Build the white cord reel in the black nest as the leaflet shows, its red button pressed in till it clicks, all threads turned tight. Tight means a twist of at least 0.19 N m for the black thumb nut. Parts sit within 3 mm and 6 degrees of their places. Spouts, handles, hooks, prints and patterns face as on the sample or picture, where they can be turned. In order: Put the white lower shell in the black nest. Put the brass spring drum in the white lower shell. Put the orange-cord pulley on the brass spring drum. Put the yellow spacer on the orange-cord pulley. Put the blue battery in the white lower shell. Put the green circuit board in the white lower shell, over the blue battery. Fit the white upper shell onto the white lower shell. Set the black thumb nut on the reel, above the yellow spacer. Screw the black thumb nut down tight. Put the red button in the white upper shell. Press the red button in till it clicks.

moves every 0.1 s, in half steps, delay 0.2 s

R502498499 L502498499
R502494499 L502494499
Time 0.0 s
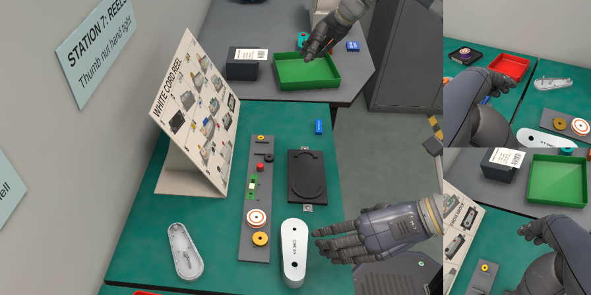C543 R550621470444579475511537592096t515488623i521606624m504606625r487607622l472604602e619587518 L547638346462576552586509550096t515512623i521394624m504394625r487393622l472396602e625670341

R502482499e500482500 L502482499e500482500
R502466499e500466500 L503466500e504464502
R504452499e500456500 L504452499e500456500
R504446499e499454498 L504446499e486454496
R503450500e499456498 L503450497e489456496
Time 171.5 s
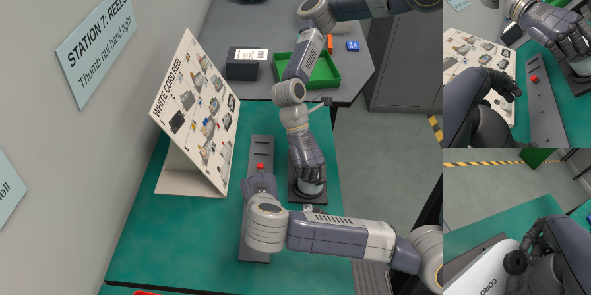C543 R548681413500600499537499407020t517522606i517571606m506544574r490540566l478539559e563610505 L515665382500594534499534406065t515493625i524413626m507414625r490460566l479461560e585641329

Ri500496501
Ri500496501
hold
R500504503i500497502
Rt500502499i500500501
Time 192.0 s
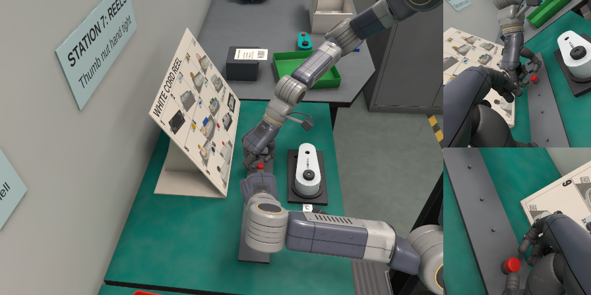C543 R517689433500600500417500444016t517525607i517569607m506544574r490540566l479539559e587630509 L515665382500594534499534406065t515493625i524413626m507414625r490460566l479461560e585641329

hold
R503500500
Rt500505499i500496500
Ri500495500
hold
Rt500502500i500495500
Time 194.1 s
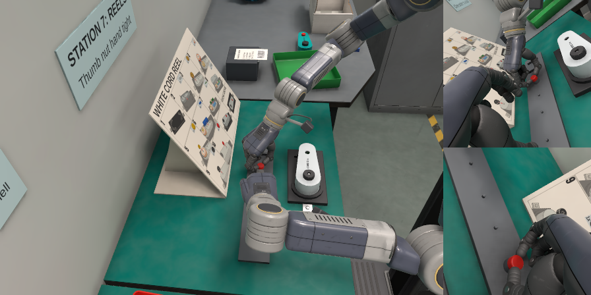C543 R517690433500600500417500444006t518531606i518561608m506544567r490541560l479540554e588631509 L515665382500594534499534406065t515493625i524413626m507414625r490460566l479461560e585641329

R506462501e490484510
R515456503
R529454504
R548458505
R565464507
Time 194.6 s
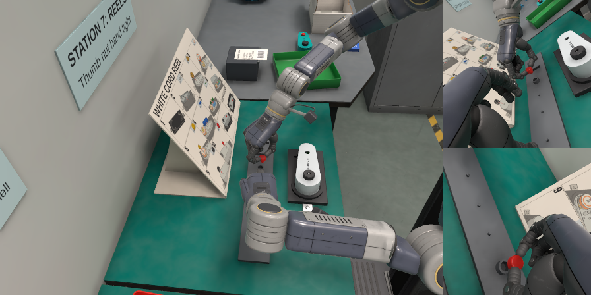C543 R519681434500600500417500444006t518531606i518561608m507544567r490541559l478540554e587628511 L515665382500594534499534406065t515493625i524413626m507414625r490460566l479461560e585641329

R582474508499500496500e549500525
R591486511e554496528
R589496510499500496500e556496524
R577502509498500494500
R560506507
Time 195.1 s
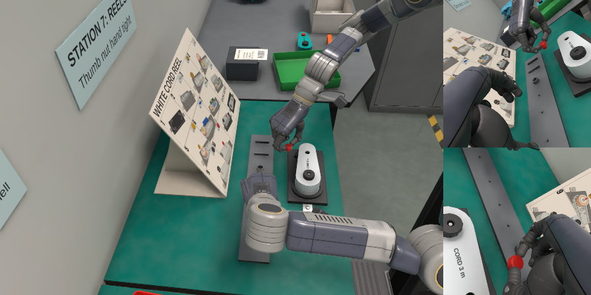C543 R539674436501600499417500444006t518531606i518561608m507544567r490541559l478540554e599628517 L515665382500594534499534406065t515493625i524413626m507414625r490460566l479461560e585641329

R543510506501498494500
R525508503
R513506500
hold
hold
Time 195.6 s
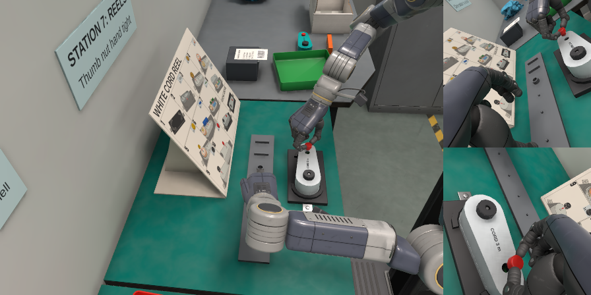C543 R551676437505600499417503444006t518531606i518561608m507544567r490541559l478540554e609626521 L515665382500594534499534406065t515493625i524413626m507414625r490460566l479461560e585641329

hold
R503502500
R503504500500500503500
R501504502
R501506502499502506500
R501508502
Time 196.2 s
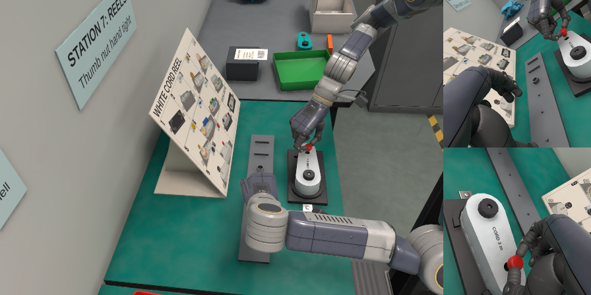C543 R551677437504600498417503444006t518531606i518561608m507544567r490541559l478540554e610626521 L515665382500594534499534406065t515493625i524413626m507414625r490460566l479461560e585641329

R503510500501500504500
R503510500500500503500
R503510500
R503510500
R503508500
